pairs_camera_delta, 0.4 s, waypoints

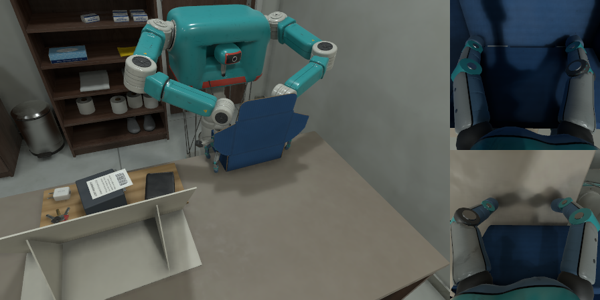R -11 37 1026, -3 74 67, 37 -61 70, 95, tips 0 -55 123, 54 0 123, 0 54 123, -55 0 123. L 193 -28 1107, -6 76 65, -93 -29 25, 116, tips 0 74 123, 74 0 122, 0 -55 123, -56 0 123. Base. Camera 1531, 6 -76 -65

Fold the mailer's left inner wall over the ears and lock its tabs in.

R: position x=-4 y=+11 z=+12 rotation rx=-0.8 ry=-1.2 rz=+1.3 grip=+12 index index_x=-2 index_y=+0 index_z=+1 middle middle_x=+0 middle_y=+12 middle_z=+0 ring ring_x=+1 ring_y=+0 ring_z=+1 | L: position x=+0 y=+3 z=+0 rotation rx=+0.3 ry=+0.4 rz=-0.2 grip=-8 thumb thumb_x=+0 thumb_y=-2 thumb_z=+0 index index_x=-1 index_y=+0 index_z=+1 middle middle_x=+0 middle_y=+8 middle_z=+0 ring ring_x=+7 ring_y=+0 ring_z=+0 | base forward=+0 left=+0 turn_left=+0.0
